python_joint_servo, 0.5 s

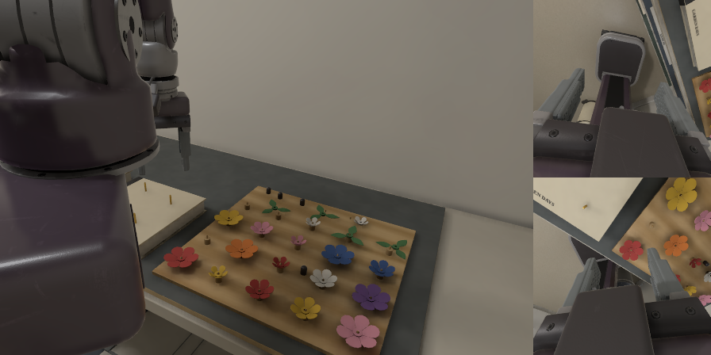R joints 21 19 27 121 2 12 -20, 324 -286 198, 0 1 -100, -6 -100 -1, 64. L joints -29 18 14 118 0 31 29, 349 29 276, 0 0 -100, 0 -100 0, 94. Torso joints 843. Base. Camera -285 -218 469, 82 -36 -44, -39 -92 4
right.servo_j([0.359, 0.340, 0.476, 2.120, 0.043, 0.211, -0.342])
right.gripper.move(0.064)
left.servo_j([-0.505, 0.308, 0.241, 2.057, -0.001, 0.535, 0.505])
left.gripper.move(0.094)
torso.move(0.843)
base.move(0.000, 0.000, 0.000)

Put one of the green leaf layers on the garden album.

right.servo_j([0.738, 0.496, 0.496, 1.974, 0.000, 0.178, -0.581])
left.servo_j([-0.505, 0.309, 0.241, 2.055, -0.002, 0.536, 0.507])
